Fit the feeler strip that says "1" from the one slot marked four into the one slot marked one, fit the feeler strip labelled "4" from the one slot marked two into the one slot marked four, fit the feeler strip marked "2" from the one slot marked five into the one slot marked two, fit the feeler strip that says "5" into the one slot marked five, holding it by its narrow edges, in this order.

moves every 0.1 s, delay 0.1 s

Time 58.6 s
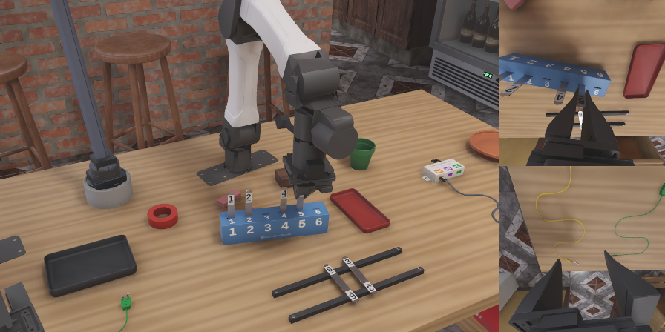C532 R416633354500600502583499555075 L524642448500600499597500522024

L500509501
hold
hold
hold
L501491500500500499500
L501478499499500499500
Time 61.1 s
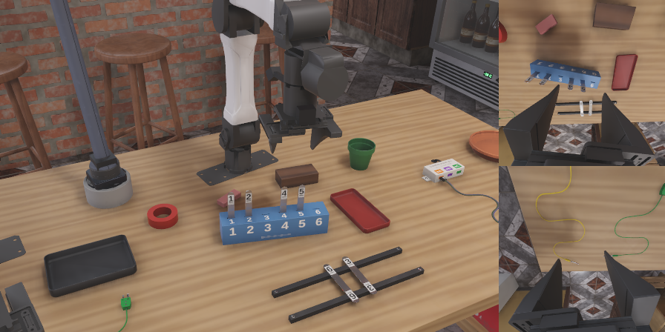C532 R416633354500600502583499555075 L521620456500600500597500523075

done
